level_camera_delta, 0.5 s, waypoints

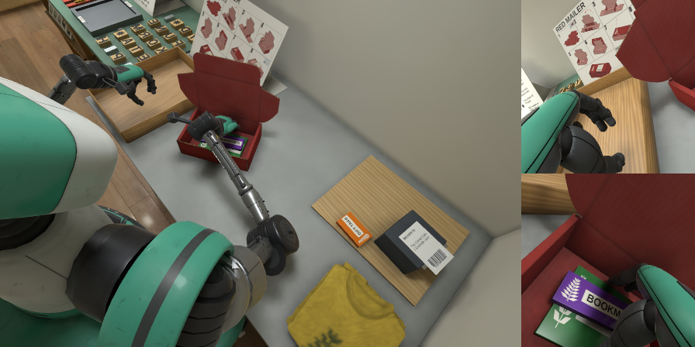R -104 708 561, 0 100 2, 31 -2 95, 96, tips 14 -15 121, 21 104 125, 5 111 124, -13 109 121, -28 106 101. L -337 601 650, 8 98 16, -45 17 -88, 37, tips 15 -21 125, 23 -73 126, 7 -73 125, -10 -40 67, -21 -39 60. Base. Camera 734, 4 85 52, 100 -4 0

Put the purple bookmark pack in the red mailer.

R499468498500500500498t501507502i500500500m499495501r500500500l500500500 L500500500500500500501t500500500i500500500m500500500r500500500l500500499 B500500500
